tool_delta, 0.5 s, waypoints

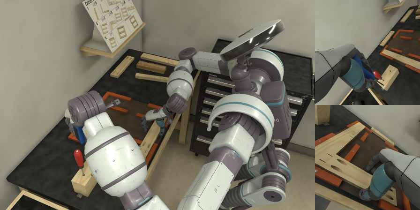R 9 1121 1049, 0 100 0, -93 0 38, 71, tips 22 13 153, 30 103 155, 5 106 154. L -246 750 674, 0 100 0, 68 0 -74, 36, tips 22 -30 153, 29 -86 155, 6 -86 154. Base. Camera 1154, 2 66 75, 100 -3 0

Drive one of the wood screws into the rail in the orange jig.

R479520442500500492498t500500500i500500500m500498500 L500500499500500500485t503466489i500523493m500512496
